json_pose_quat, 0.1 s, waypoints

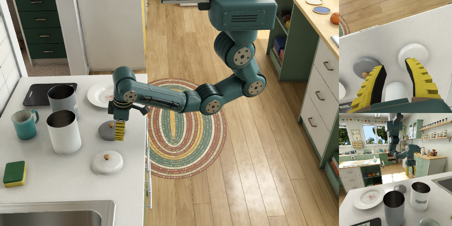R 394 43 101, 16 -1 -99, 0 100 -1, 47. Base. Camera 233 1083 1002, -1 -79 -62, -100 3 -1
{"arm": {"position": [0.394, 0.043, 0.101], "rotation": [0.078, -0.001, 0.997, -0.003], "gripper": 0.047}, "base": [0.000, 0.000, 0.000]}

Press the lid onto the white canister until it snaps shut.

{"arm": {"position": [0.420, 0.079, 0.101], "rotation": [0.095, 0.000, 0.995, 0.000], "gripper": 0.046}}
